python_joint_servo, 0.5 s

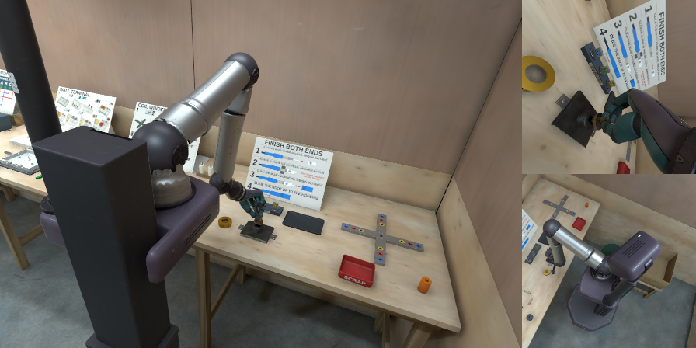R joints 5 72 6 116 32 -57 -47, 459 -88 82, 0 -53 -85, 100 2 0, 3, tips 16 40 123, 23 58 125, 6 58 124, -10 42 56, -22 42 51. Torso joints 907. Base. Camera -402 -387 786, 82 28 -50, 36 -93 7
arm.servo_j([0.087, 1.256, 0.099, 2.032, 0.554, -0.997, -0.813])
arm.gripper.move(0.003)
arm.move_thumb(0.016, 0.040, 0.123)
arm.move_index(0.023, 0.058, 0.125)
arm.move_middle(0.006, 0.058, 0.124)
arm.move_ring(-0.010, 0.042, 0.056)
arm.move_little(-0.022, 0.042, 0.051)
torso.move(0.907)
base.move(0.000, 0.000, 0.000)

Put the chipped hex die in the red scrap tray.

arm.servo_j([0.268, 1.116, 0.019, 2.100, 0.392, -0.900, -0.792])
arm.gripper.move(0.000)
arm.move_thumb(0.017, 0.053, 0.117)
arm.move_index(0.022, 0.050, 0.122)
arm.move_middle(0.005, 0.052, 0.121)
arm.move_ring(-0.010, 0.043, 0.056)
torso.move(0.906)
